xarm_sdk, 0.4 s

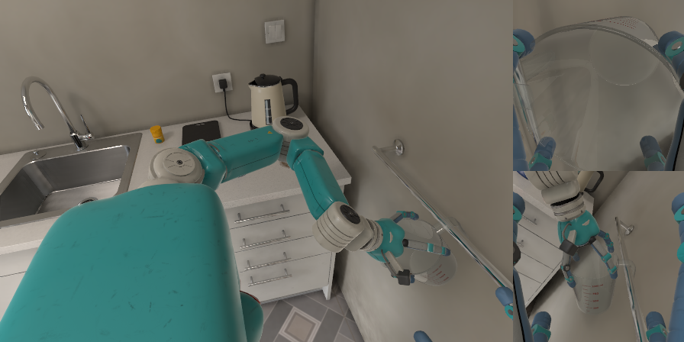R 409 -57 1161, 4 100 -7, 99 -5 -11, 126, tips 0 -73 123, 72 0 123, 0 72 123, -72 0 123. L 491 151 1032, 82 1 -57, -40 -71 -58, 114, tips 0 63 124, 65 0 123, 0 -65 123, -63 0 123. Camera 149 -162 1558, 9 78 -62, 98 -19 -10
right.set_servo_cartesian([409.4, -56.9, 1161.2, -122.2, -82.4, 29.5])
right.set_gripper_position(850)
right.move_thumb(0.0, -72.5, 123.2)
right.move_index(72.4, 0.0, 123.3)
right.move_middle(0.0, 72.4, 123.3)
right.move_ring(-72.4, 0.0, 123.3)
left.set_servo_cartesian([490.6, 150.8, 1032.3, -134.6, -35.3, -59.6])
left.set_gripper_position(770)
left.move_thumb(0.0, 63.0, 124.5)
left.move_index(65.1, 0.0, 123.0)
left.move_middle(0.0, -64.6, 122.9)
left.move_ring(-63.1, 0.0, 123.2)

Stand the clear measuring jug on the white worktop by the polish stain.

right.set_servo_cartesian([408.7, -56.9, 1161.4, -122.5, -82.5, 29.7])
left.set_servo_cartesian([465.8, 150.5, 1071.5, -137.9, -34.1, -57.8])
left.set_gripper_position(669)
left.move_thumb(0.0, 47.4, 126.2)
left.move_index(31.1, -2.0, 123.0)
left.move_middle(1.0, -30.6, 123.0)
left.move_ring(-30.0, -1.0, 123.2)
